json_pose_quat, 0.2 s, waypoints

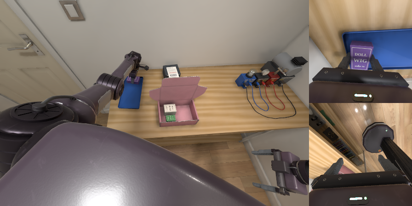R 323 -322 181, -3 34 -94, -100 -10 0, 110. L 612 475 28, -6 18 -98, -96 -29 0, 57. Head 27 58. Camera 116 31 714, 46 24 -85, 46 -89 0
{"right": {"position": [0.323, -0.322, 0.181], "rotation": [0.117, -0.729, 0.662, 0.130], "gripper": 0.110}, "left": {"position": [0.612, 0.475, 0.028], "rotation": [0.056, -0.798, 0.595, 0.079], "gripper": 0.057}, "head": [0.479, 1.016]}

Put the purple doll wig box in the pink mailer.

{"right": {"rotation": [0.117, -0.728, 0.663, 0.130]}, "left": {"position": [0.613, 0.475, 0.031], "rotation": [0.057, -0.798, 0.595, 0.078], "gripper": 0.055}}
